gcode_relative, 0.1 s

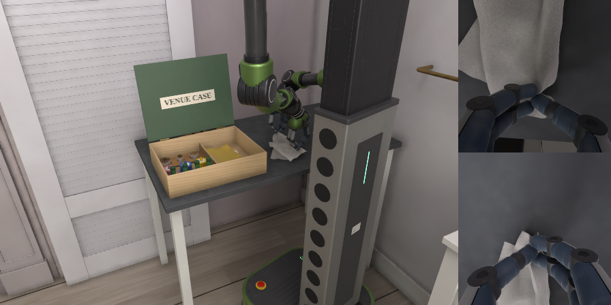R 398 -183 54, 0 0 -100, -20 -98 0, 0, tips 0 -5 146, 12 4 146, -12 4 147. L 224 -139 48, 0 0 -100, -22 -98 0, 0, tips 0 5 142, 12 -5 144, -12 -7 145. Base. Camera -668 861 715, 72 -51 -46, -60 -80 -4

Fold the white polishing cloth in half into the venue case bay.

T1 G91 G1 X-0.2 Y2.1 Z7.4 A-0.1 B0.0 C-0.4 S0.0
T2 G91 G1 X0.3 Y1.1 Z8.3
